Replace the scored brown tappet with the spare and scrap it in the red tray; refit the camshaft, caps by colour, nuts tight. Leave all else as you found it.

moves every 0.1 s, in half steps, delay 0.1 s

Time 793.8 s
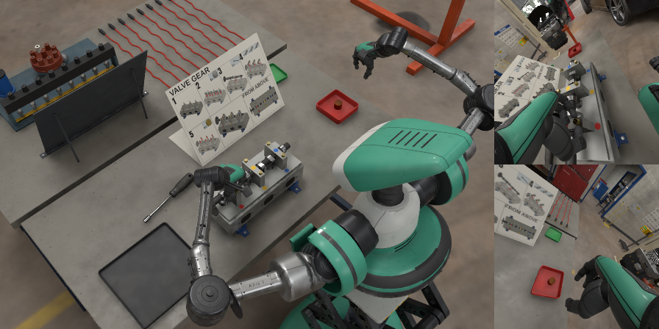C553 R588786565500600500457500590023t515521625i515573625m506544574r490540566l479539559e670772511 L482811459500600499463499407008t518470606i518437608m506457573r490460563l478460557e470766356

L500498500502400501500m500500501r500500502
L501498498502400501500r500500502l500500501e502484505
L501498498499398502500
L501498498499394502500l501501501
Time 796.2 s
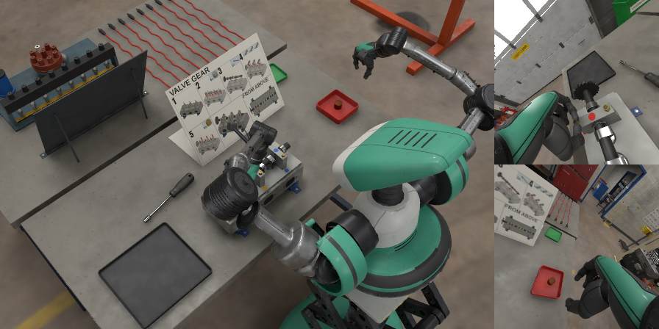C553 R588787565500600500457500590023t515521625i515573625m506544574r490540566l479539559e670772511 L483811459500600500579500562000t518464606i520445608m506457566r490460559l479460553e483729400

L496498499501614498500e448548410
L496498500501614498500i500508496m500499498r500499498l500499499e443572395
L497500501500612500500e450588387
L497500501502612501500
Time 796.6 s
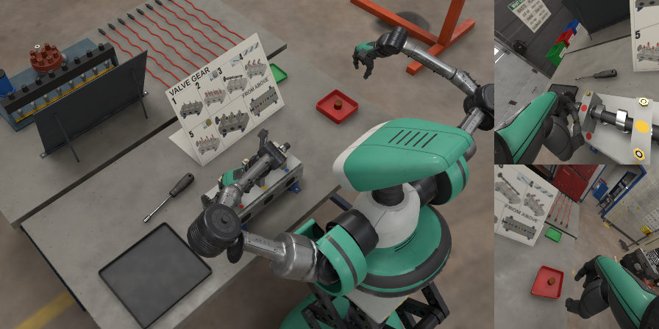C553 R588786565500600500457500590023t515521625i515573625m506544574r490540566l479539559e670772511 L482810459501600499600499492000t517465606i519445608m506456564r491459557l479459552e474738385

L499500502503612499500t501493497m500499499r499499499l500499499e484602377
L500498500503612499500
L500498500503608499500
L499500502501606498500
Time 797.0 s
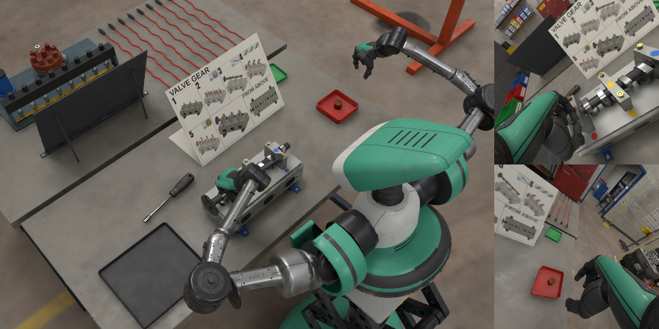C553 R587786565500600500457500590023t515521625i515573625m506544574r490540566l479539559e670772511 L482810459500600499554499416000t518464606i519445609m506455563r490458556l478458551e471762356

L501500503501602498500
L501498503503600499500
L501498503503598497500
L502500501501600496500
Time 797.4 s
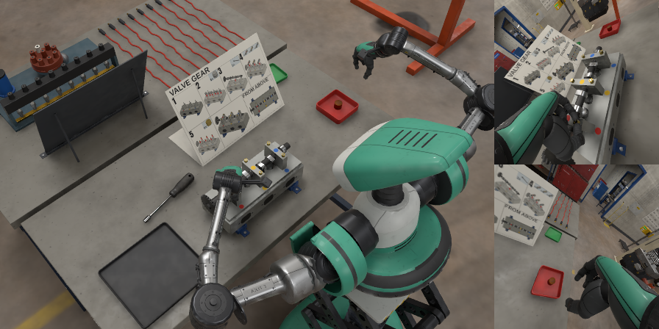C553 R588786565500600500457500590023t515521625i515573625m506544574r490540566l479539559e670772511 L482811460499600499482499402000t518464606i519445609m506455563r490458556l478458551e471767353

L502500501499602497500
L502498501499608497500
L502498501500612496500
L502500501500612496500e479480595
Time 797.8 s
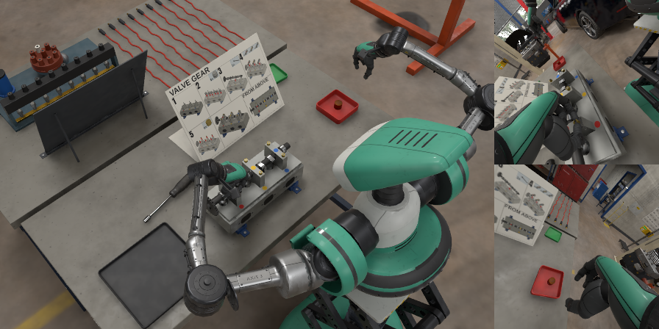C553 R588787566500600500457500590023t515521625i515573625m506544574r490540566l479539559e670772511 L482811460498600500418499443000t518464606i518444609m506455563r490458556l478458551e467764366

L504498500499612497500t500496498i501506496r500499500
L504498500499614497500t500499499i500502499e492484602
L503498499497604497500t500501500i500499500r500501500
L503498499498562499500t500501500i500499500r500501500
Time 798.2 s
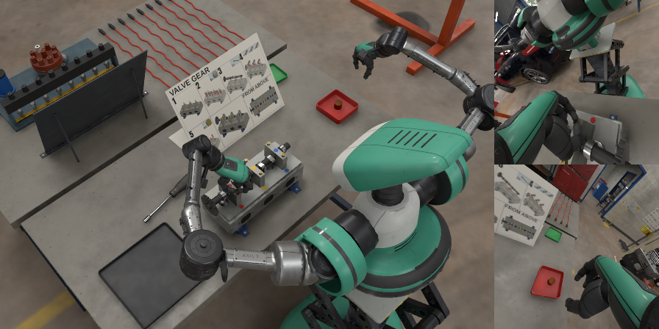C553 R588786566500600500457500590023t515521625i515573625m506544574r490540566l479539559e670772511 L483810460500600501402500521001t518465606i518443609m506455563r490458556l478458551e465761386

L503500499498512499500t500502501i500499500
L498500499498452499500t500503501i500498499e501500464
L498500499498408499500t500505500i499493499m500501502r500500502l500501501
L498498499500390500500m500501506r500502503l500502504
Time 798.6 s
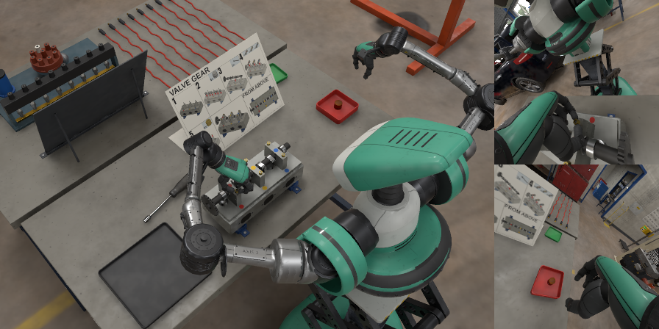C553 R588786566500600500457500590023t515521625i515573625m506544574r490540566l479539559e670772511 L483811460500600500400500505005t518468607i518441608m506455563r490459556l478458551e465761385

L499500497500386500500t500501500i500497500m500502507r500501506l501503504e515514397
L498498499500386500500m500501507r500500504l501501505
L498498499500386500500m500500505r500500503
L498496499502390501500m500500504r500500502l500500503
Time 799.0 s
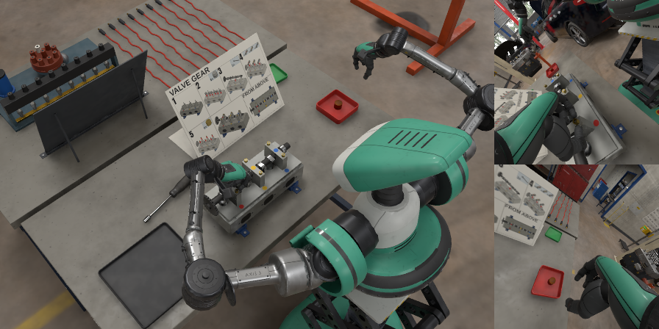C553 R588786566500600500457500590023t515521625i515573625m506544574r490540566l479539559e670772511 L482811460499600498436498423008t518470607i518437608m506457572r490460562l479461557e468765361

L501498498502394501500r500500502
L501498498503398499500r500500502l500500502
L501498498502400501500r500500502
L501500498500400500500r500500502e503484503
